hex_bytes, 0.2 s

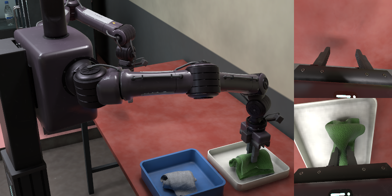R 360 829 1143, 0 100 0, 37 0 -93, 17. L -99 780 1537, 0 100 0, 37 0 -93, 67. Base. Camera 1693, -1 46 89, 100 2 0

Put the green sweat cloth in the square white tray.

7FC7468B5800800800EC180080080080080080064C800800800
